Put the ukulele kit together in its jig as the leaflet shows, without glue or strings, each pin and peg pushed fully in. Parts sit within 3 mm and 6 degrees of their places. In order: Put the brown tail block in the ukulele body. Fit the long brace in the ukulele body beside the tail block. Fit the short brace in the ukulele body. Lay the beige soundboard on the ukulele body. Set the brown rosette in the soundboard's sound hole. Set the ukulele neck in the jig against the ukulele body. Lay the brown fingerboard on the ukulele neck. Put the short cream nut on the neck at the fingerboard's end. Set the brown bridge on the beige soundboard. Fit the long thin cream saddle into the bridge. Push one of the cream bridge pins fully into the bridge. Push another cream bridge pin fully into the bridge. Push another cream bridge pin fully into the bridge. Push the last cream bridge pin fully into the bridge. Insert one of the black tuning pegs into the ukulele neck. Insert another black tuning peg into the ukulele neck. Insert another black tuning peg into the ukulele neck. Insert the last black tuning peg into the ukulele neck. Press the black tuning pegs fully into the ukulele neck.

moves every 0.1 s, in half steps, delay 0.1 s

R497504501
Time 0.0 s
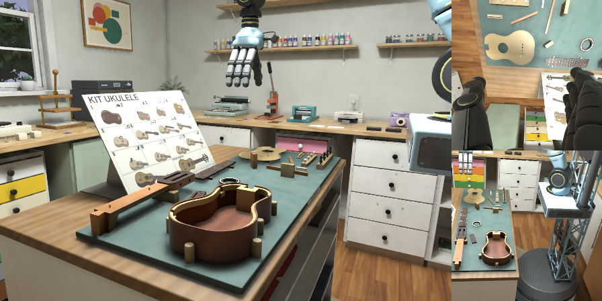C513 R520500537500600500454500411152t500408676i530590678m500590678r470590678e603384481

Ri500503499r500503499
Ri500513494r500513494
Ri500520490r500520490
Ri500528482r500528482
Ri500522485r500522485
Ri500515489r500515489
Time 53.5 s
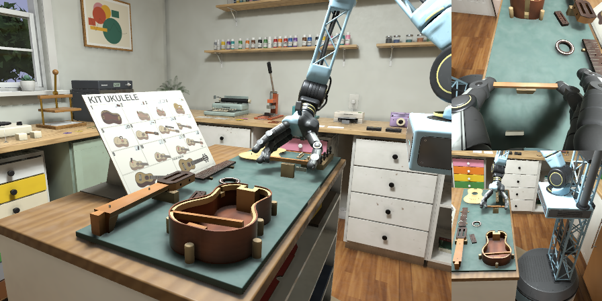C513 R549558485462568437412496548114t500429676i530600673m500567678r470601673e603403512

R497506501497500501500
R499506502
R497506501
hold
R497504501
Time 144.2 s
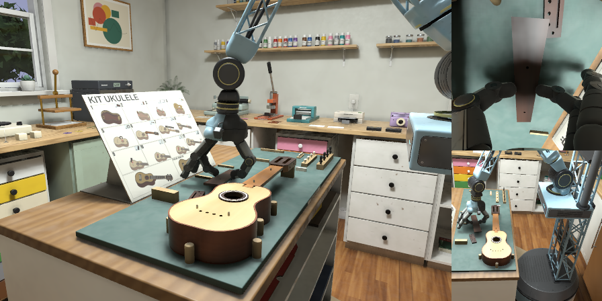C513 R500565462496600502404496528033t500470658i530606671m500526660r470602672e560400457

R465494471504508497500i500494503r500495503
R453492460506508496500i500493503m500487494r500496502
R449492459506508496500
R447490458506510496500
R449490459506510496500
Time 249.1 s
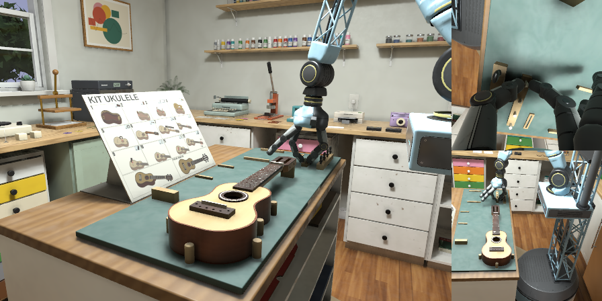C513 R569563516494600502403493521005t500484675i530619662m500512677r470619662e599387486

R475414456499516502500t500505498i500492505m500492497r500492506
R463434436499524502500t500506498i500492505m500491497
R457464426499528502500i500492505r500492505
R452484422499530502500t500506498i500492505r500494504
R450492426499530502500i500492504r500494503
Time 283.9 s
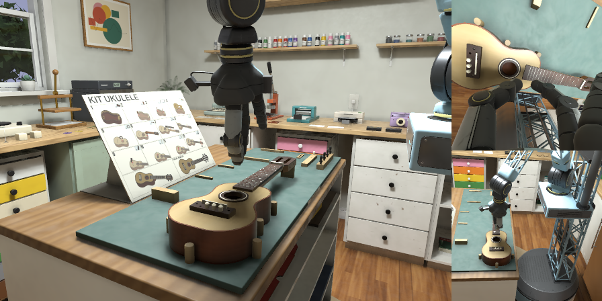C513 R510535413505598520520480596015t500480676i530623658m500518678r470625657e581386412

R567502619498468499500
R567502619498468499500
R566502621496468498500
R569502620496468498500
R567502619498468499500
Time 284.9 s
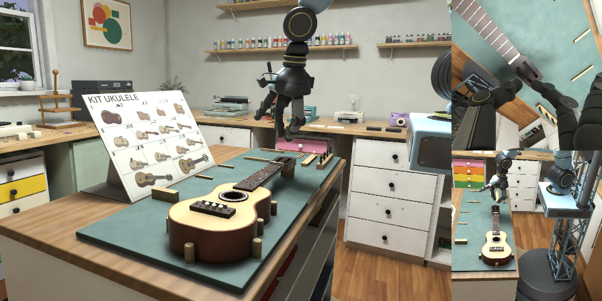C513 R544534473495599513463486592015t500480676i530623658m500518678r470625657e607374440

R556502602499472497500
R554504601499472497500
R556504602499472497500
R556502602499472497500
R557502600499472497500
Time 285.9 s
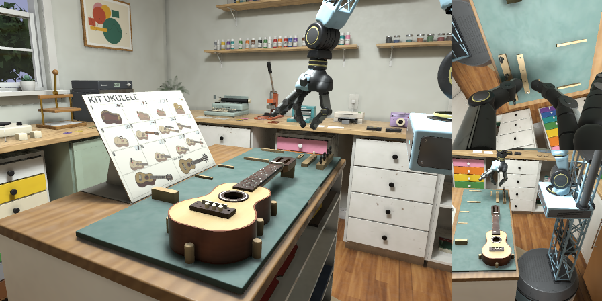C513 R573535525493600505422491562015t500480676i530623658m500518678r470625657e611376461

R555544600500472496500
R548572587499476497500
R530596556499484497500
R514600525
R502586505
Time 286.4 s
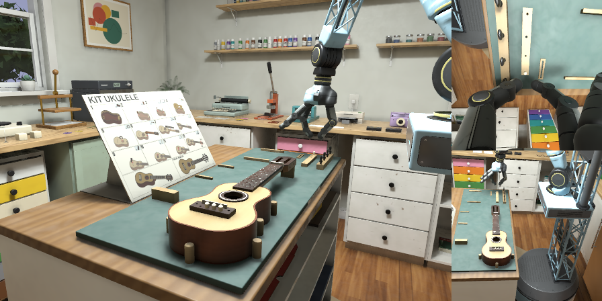C513 R585550545494600502411494546015t500480676i530623658m500518678r470625657e606384484

R497562501
R498532499502500501500
R496512498
hold
hold
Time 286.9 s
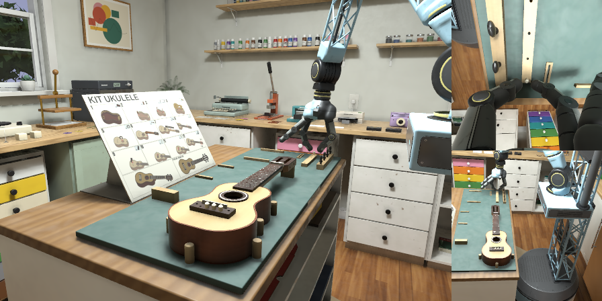C513 R585561545494600503411494546015t500480676i530623658m500518678r470625657e602391494

R496518503
R496530503499500502500
R496526503
hold
hold
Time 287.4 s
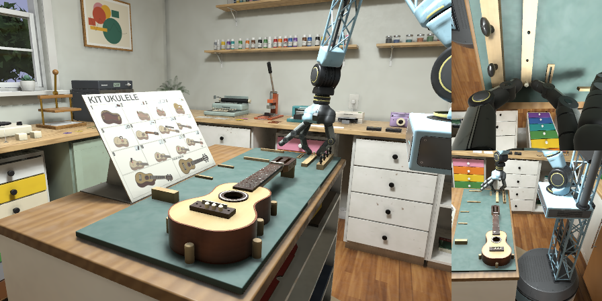C513 R584564545494600502411493546015t500480676i530623658m500518678r470625657e602393498

hold
hold
Rt500503500m500496500
Rt500505500m500495500
Rm500495500
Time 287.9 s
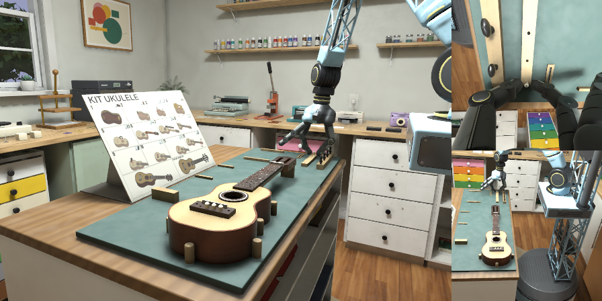C513 R584564545493600502411493546013t500480676i530623658m500517678r470625657e602393498

Rt500501500m500494500
Rt500499500m500494500
R497504501m500494500
Rt500503499i500501499m500497498
Rt500506498i500499500m500493496r500497503
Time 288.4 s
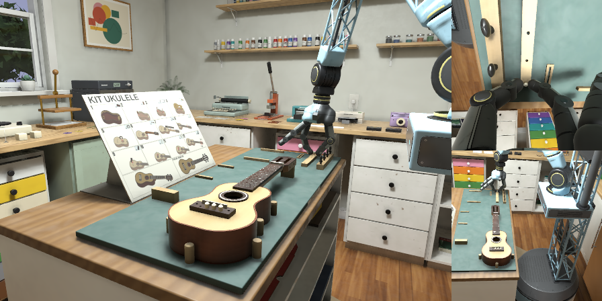C513 R584564545493600503411493546007t500481676i530623658m500512679r470625657e602393498

R500490500t500508497i500496503m500490495r500493506
R497462501t500508498i500494505m500489496
R488436485500504500500t500508498i500494504m500488496r500492506
R471422456502512501500t500505499i500495503m500491497r500492506
R455434430502520501500t500506498i500496503m500490496r500492506
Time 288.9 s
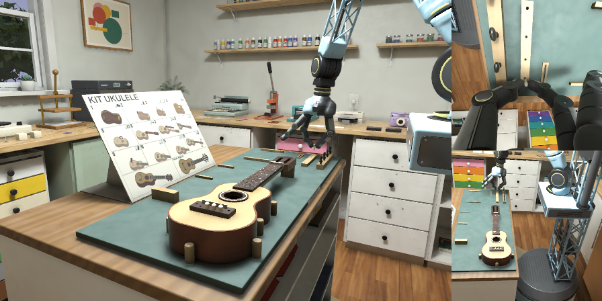C513 R583555543493600503412493548003t500484676i530612668m500511678r470617664e604388491

R448460417500522500500t500507497m500489495r500492505
R445484414500524500500t500508497i500501499m500488495r500492505
R447496419500524500500r500492505
R450496421500522500500r500492505
R451498424499520502500i500497502r500492504
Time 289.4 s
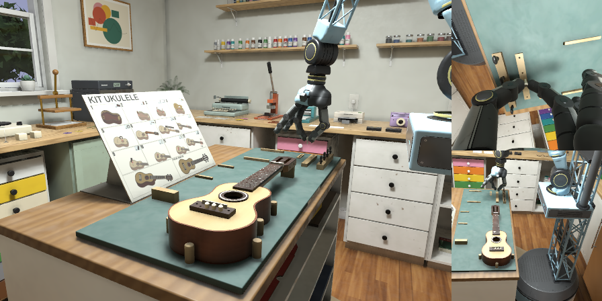C513 R571546522493600506424491564003t500484676i530608670m500511678r470605672e602380470

R452500426499520502500i500495503r500495502
R454500427499520502500e520482447
R453500429500520500500i500498501r500496501e526482453
R452500426501520503500i500498501e531484457
R450500421501520503500e528484458
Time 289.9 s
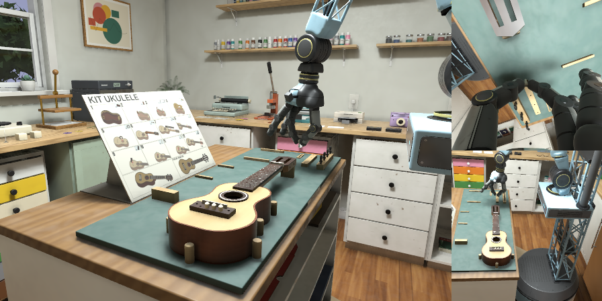C513 R560545503494599508437490577003t500484676i530603673m500511678r470596675e600378458

R449500420499522502500e527486460
R449498423500522500500i500498501e525488463
R450498426500522500500e524488465
R452498426501520503500e520488465
R452500426501520503500i500498501e514490460
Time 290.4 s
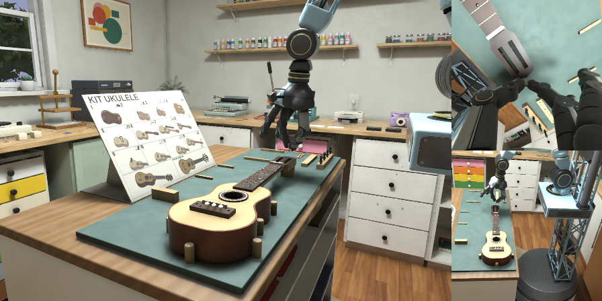C513 R548544483495599511453488588003t500484676i530601674m500511678r470594676e599377451

R452500426500520500500e509492455
R452500426500522500500e508494453
R452500422500522500500e507496452
R448500417500524500500e505496451
R444500411502524501500e501498449
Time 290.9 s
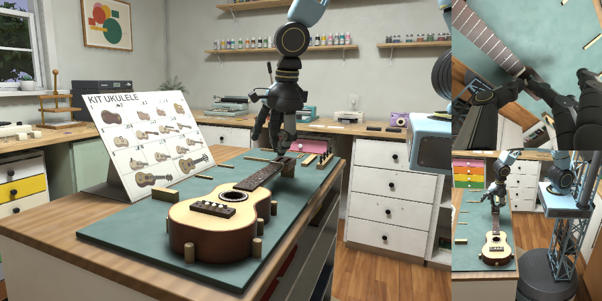C513 R536544463496599513471486595003t500484676i530600674m500511678r470594676e594378441

R437498403502528501500
R434498395502530501500
R430498391503530499500
R427498387503530499500
R428498385502532501500
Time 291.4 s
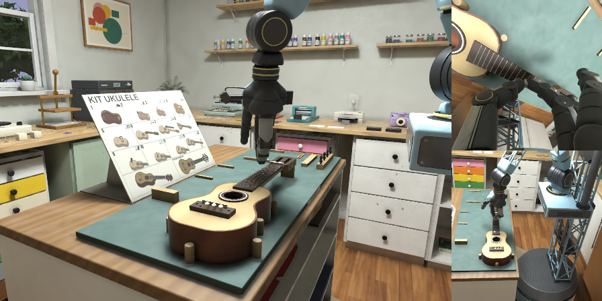C513 R521542436500599517496483599003t500484676i530600675m500511678r470594676e586382427

R428498385502532501500
R427498387503530499500
R427498387501530498500
R428500385500532500500
R429502388502532501500
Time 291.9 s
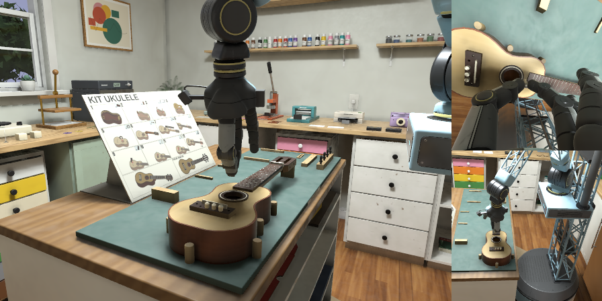C513 R503541407506598518524481595003t500484676i530600675m500511678r470594676e575390411

R434508395503528499500
R442516410501524498500
R460528442500516500500
R478534473499508502500
R492526494
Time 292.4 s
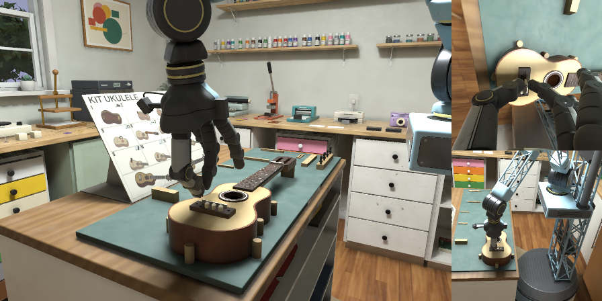C513 R490544384510598519544478587003t500484676i530600675m500511678r470594676e565402396

R496512500t500505498i500498500m500492497
Rt500503499i500501499m500495498r500504499
Ri500503498r500508497
Ri500506497r500509496
R498506504497502496500i500506497r500507496
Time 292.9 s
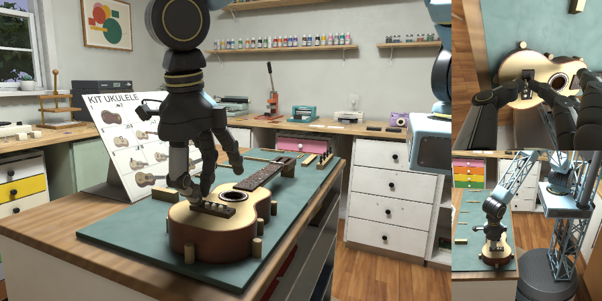C513 R490546384510598519544479587004t500484676i530601674m500511679r470600674e563403395

R498508504496502494500e506492510
R496510503e506492505
R497508501501500498500i500502498r500502499e513492497
R499508497503500499500
R498508499504500497500
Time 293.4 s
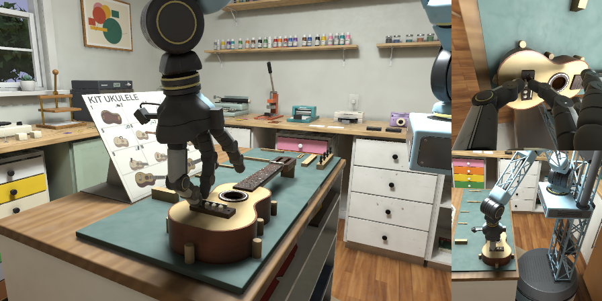C513 R490548384513598518544478587004t500484676i530606671m500511679r470606670e561404396

R496510500506500496500
R497512501506500496500
hold
R497504501
Rt500504498
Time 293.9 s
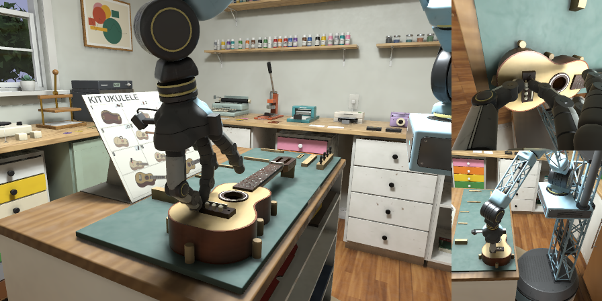C513 R490549384515597521544474586004t500484676i530607670m500511678r470607670e560407394

hold
Rr500501500
hold
hold
hold
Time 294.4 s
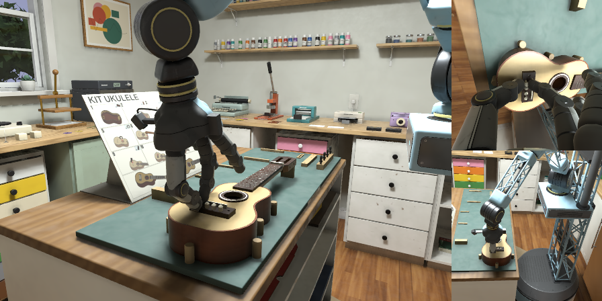C513 R490549384514597521544474586004t500484676i530607670m500511678r470608670e560407394

Rr500501499
hold
hold
Rt500503499m500495498r500499500
Rt500501499m500498499r500499500
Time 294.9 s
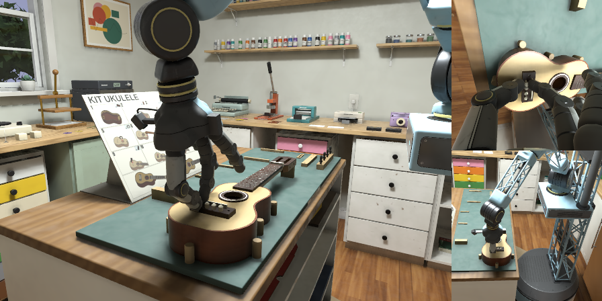C513 R490549384514597521544474586004t500484676i530607670m500511678r470608669e560407394

Rt500499500m500501500
Rr500501500
Rt500499500m500501500
Rt500499500m500501500
Rt500498500m500503500
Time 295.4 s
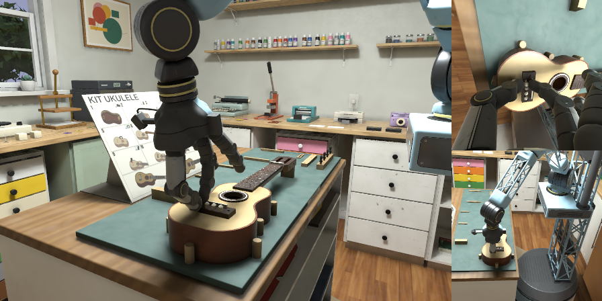C513 R490549384514597521544474586006t500483676i530607670m500512678r470609669e560407394

Rt500497500m500505500
Rm500505500
Rt500499500m500505501
Rt500501500m500505501
hold
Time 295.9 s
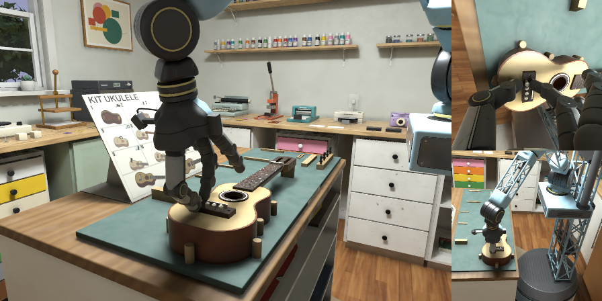C513 R490549383514597521544474586012t500480676i530607670m500515678r470608670e560407394

hold
hold
Rm500504502
hold
hold
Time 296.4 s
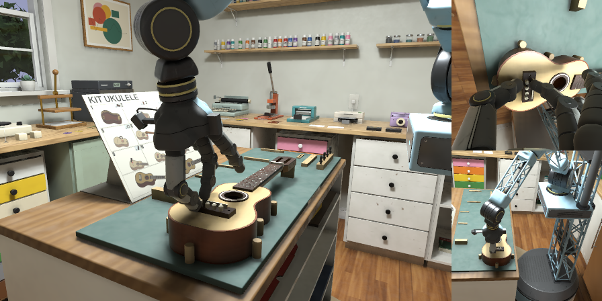C513 R490549383514597521544474586011t500481676i530607670m500516678r470608670e560407394

R499504502m500504502
hold
R499500502
R499490502
R502482505i500501499r500501499
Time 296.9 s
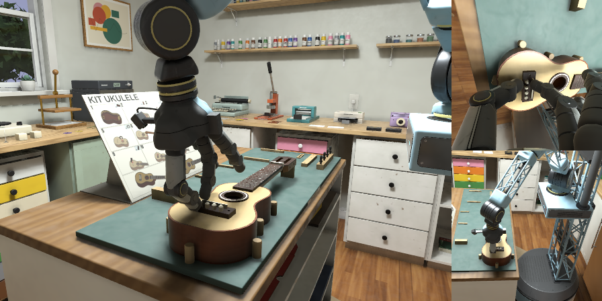C513 R490549384515597522544474586013t500481676i530607670m500518679r470608670e560407394

R504484513i500509494m500500499r500508494
R509492522i500511493m500499499r500512491
R508498524t500499500i500511493m500498499r500513490
R508502520i500509494r500509493
R504504511i500507494r500506495
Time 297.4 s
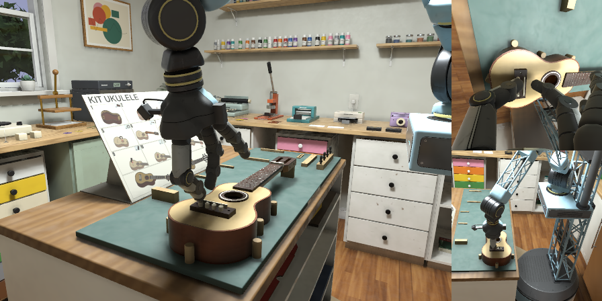C513 R492545387514597521544474586014t500481676i530618662m500518679r470620661e562404396

Ri500505496
R496506503
R497508501
hold
hold
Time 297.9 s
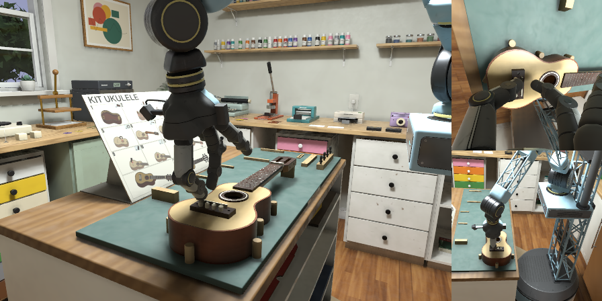C513 R492546388514597521544474586013t500481675i530625657m500518679r470624657e562403396

hold
Rt500499501
R498502504t500496501m500502499
R498496504t500491501m500506499
R499492502t500487501m500509500
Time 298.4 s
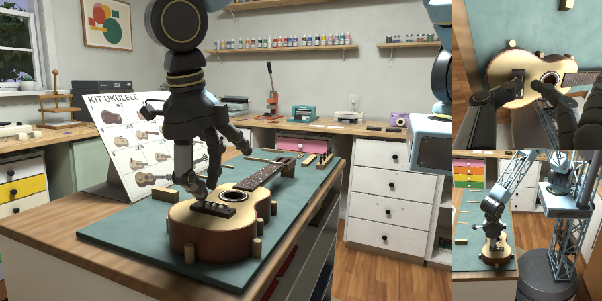C513 R492546388514597521544474586014t500480676i530625657m500518678r470624657e562403396

R497494501t500490500
R497498501t500496500
hold
hold
R507512486484500510500
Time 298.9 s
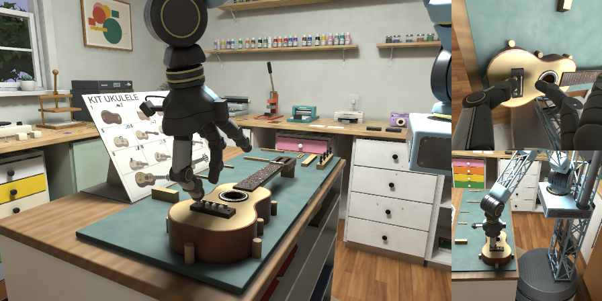C513 R492544388514597521544474586032t500470676i530625657m500526678r470624657e563403397

R515520474470500519500
R518524478469500520500
R513524484476500517500
R505520489
R501510498494500504500
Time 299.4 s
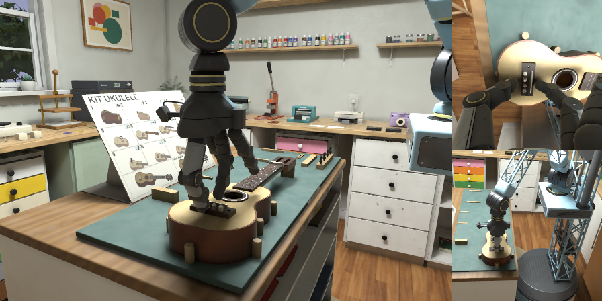C513 R495549383502600502545497589032t500471676i530624657m500526678r470624657e567397404

hold
hold
R496506498
R495508493
hold
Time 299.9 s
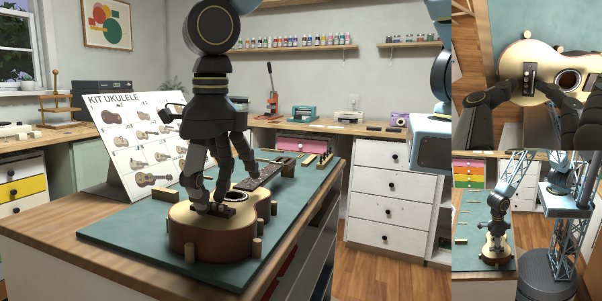C513 R495550382501600501545499589032t500471676i530624657m500526678r470624657e567397405

hold
hold
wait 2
R498500504
R501496507
hold
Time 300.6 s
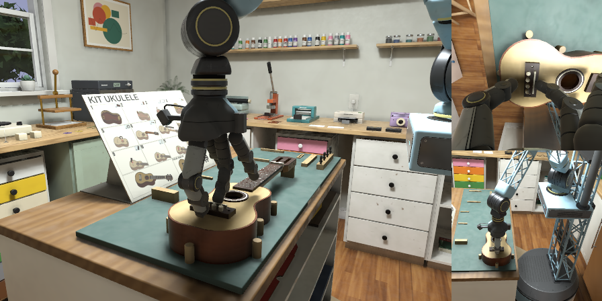C513 R495550382501600501545499589032t500471676i530624657m500526678r470624657e566397405

hold
hold
R497482501
R499464502
R499468502
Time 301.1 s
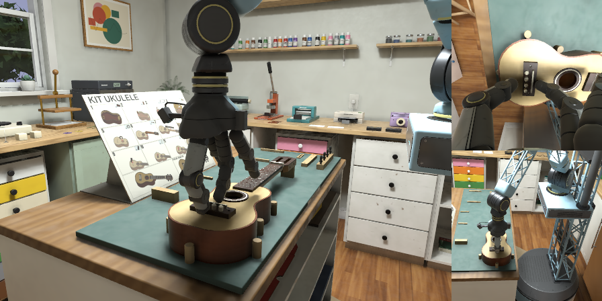C513 R495548382501600501545499589032t500471676i530624657m500526678r470624657e568396405

hold
hold
hold
hold
hold
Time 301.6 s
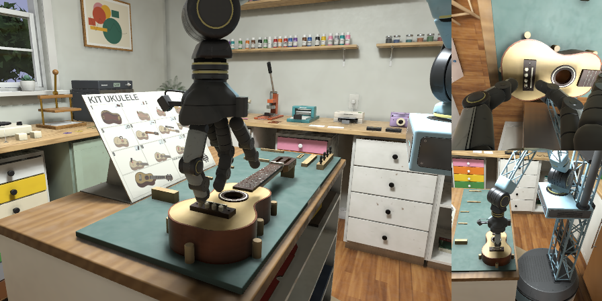C513 R495544382501600501545499589032t500471676i530624657m500526678r470624657e570394406

hold
Re514482498
hold
Re509478496
Re508478493
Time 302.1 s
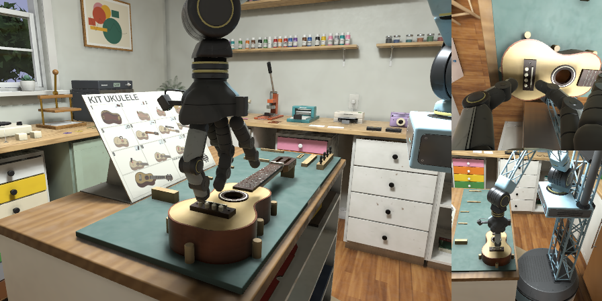C513 R495544382501600501545499589032t500471676i530624657m500526678r470624657e569394406

Re507476490
Re507476490
R497504501e507474490
Re505474489
Re504472488
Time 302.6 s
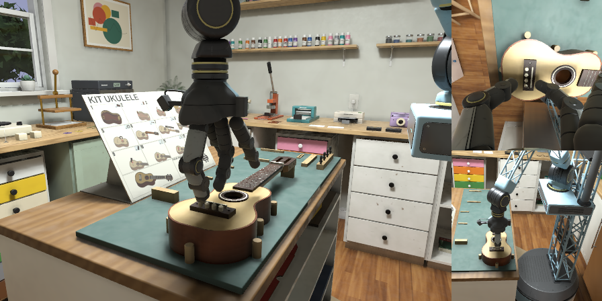C513 R495544382501600501545499589032t500471676i530624657m500526678r470624657e566391405

Re504470488
Re502468487
Re500468487
Re498468486
Re497468485
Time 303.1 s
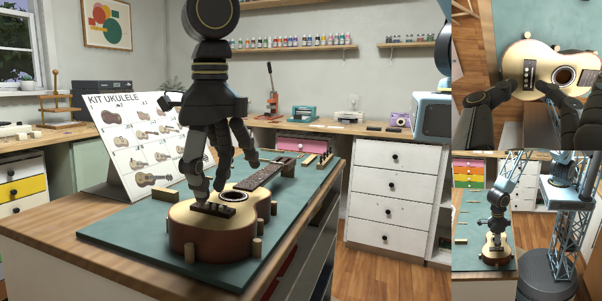C513 R495544382501600501545499589032t500471676i530624657m500526678r470624657e561387404

Re495466484
Re495466484
Re495468484
Re496468482
Re496468482
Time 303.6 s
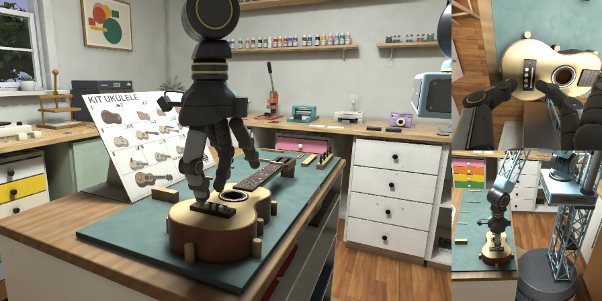C513 R495544382501600501545499589032t500471676i530624657m500526678r470624657e555382402

Re496468482
Re495470484
Re496470482
Re496470482
Re494470481
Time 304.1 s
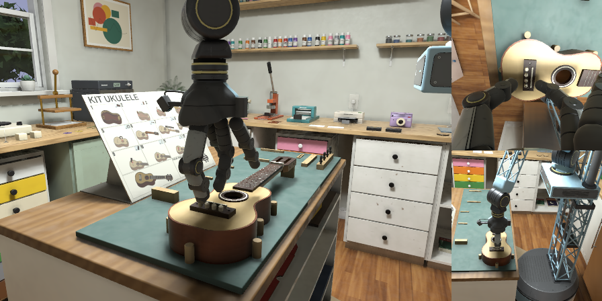C513 R495544382501600501545499589032t500471676i530624657m500526678r470624657e549378400

Re494470481
Re494472481
Re496472482
Re496472482
Re496472482
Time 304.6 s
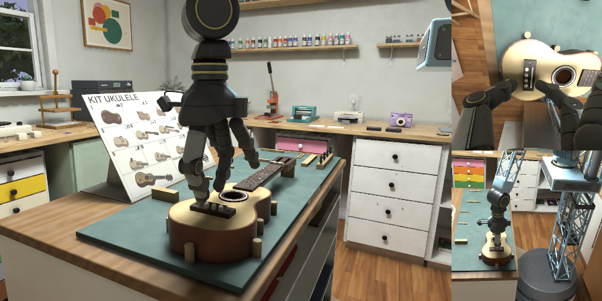C513 R495544382501600501545499589032t500471676i530624657m500526678r470624657e543374398

Re495474479
Re495474479
Re495474479
Re494474481
Re494474481
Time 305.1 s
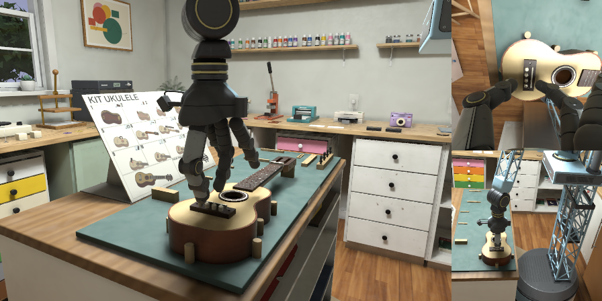C513 R495544382501600501545499589032t500471676i530624657m500526678r470624657e538371397

Re495474479
Re495474479
Re495476479
R496502503e497476480
Re501478480
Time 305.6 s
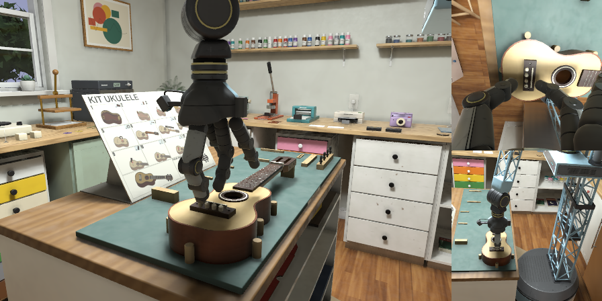C513 R495544382501600501545499589032t500471676i530624657m500526678r470624657e532369396

Re503478481
Re503478481
Re503478481
Re505480480
Re507480481
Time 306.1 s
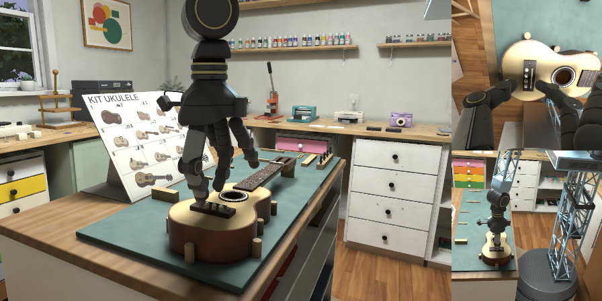C513 R495544383501600501545499589032t500471676i530624657m500526678r470624657e529368395

Re507478481
hold
Re509480482
hold
R497500501e509478482
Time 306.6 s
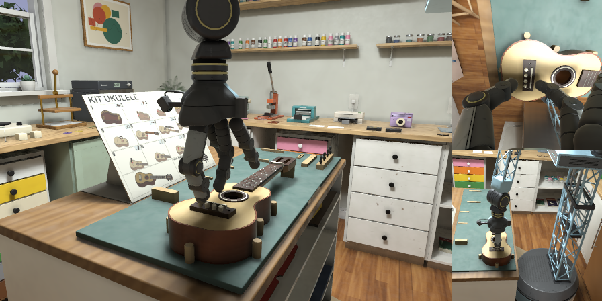C513 R495544383501600501545499589032t500471676i530624657m500526678r470624657e528367395

Re511480483
hold
hold
hold
R499480502
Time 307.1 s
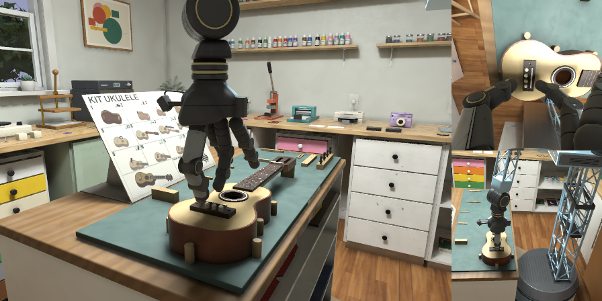C513 R495544383501600500545499589032t500471676i530624657m500526678r470624657e527367395

R499462502
R497468501
hold
hold
hold
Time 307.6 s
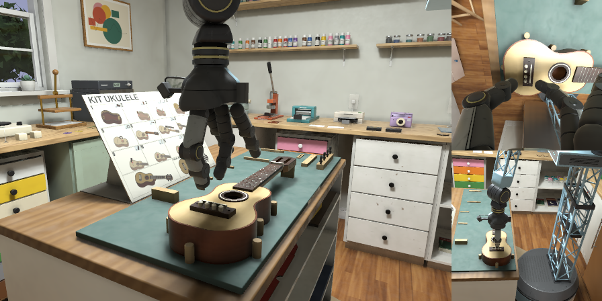C513 R495538383501600500545499589032t500471676i530624657m500526678r470624657e529362395

R520504532498488495500t500503500m500498500
R543508566496476489500t500506500m500495500
R559512595496466487500m500495500
R567512606495462484500t500502499m500498499
R574512607496460482500t500504499i500499501m500494498r500498502
